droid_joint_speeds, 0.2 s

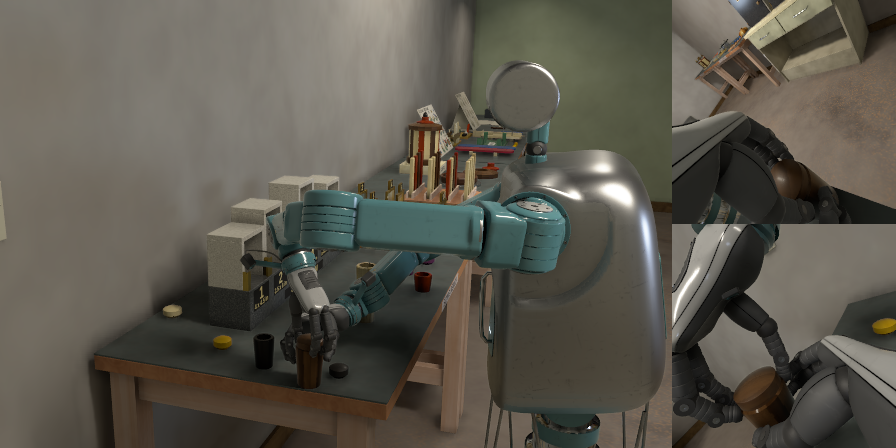R joints 69 14 -93 91 -3 -18 142, 471 183 48, -20 90 -38, 98 22 0, 48, tips 15 10 124, 21 74 125, 4 72 125. L joints 107 24 -111 85 112 -107 -158, 462 198 75, 0 0 -100, 80 -60 0, 44, tips 16 -12 124, 22 -70 125, 3 -71 125. Torso joints 238. Base. Camera 34 1330 612, 31 -92 -25, -95 -32 1

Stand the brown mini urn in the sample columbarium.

[0.00, 0.00, 0.00, 0.00, 0.00, 0.00, 0.00, 0.70, 0.004, 0.087, -0.010, -0.002, -0.064, -0.009, 0.001, -0.028, -0.005, 0.00, 0.00, 0.00, 0.00, 0.00, 0.00, 0.00, 0.70, 0.000, 0.000, 0.000, 0.000, 0.000, 0.000, 0.000, 0.000, 0.000, 0.000, 0.000, 0.000, 0.00]
